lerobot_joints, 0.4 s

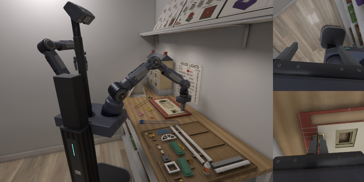R joints 32 47 -36 68 18 55 82, 388 -632 910, 1 1 -100, -57 82 0, 4. L joints -6 -9 -4 99 -21 91 2, 323 310 1231, 0 0 -100, 0 -100 0, 110. Torso joints 588. Base. Camera -807 -671 1471, 89 34 -32, 34 -94 -3
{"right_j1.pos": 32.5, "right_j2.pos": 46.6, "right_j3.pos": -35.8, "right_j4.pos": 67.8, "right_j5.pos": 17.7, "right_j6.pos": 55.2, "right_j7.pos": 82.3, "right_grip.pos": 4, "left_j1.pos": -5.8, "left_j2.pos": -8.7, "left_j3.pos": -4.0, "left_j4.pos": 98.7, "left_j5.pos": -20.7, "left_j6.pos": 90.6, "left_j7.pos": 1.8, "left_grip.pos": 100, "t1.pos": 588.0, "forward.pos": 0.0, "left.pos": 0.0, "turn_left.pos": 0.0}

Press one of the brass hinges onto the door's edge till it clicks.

{"right_j1.pos": 32.4, "right_j2.pos": 46.7, "right_j3.pos": -35.8, "right_j4.pos": 67.7, "right_j5.pos": 17.6, "right_j6.pos": 55.3, "right_j7.pos": 82.3, "right_grip.pos": 18, "left_j1.pos": -5.8, "left_j2.pos": -8.7, "left_j3.pos": -4.0, "left_j4.pos": 98.8, "left_j5.pos": -20.7, "left_j6.pos": 90.6, "left_j7.pos": 1.8, "left_grip.pos": 100, "t1.pos": 588.0, "forward.pos": -0.1, "left.pos": 0.1, "turn_left.pos": 0.0}
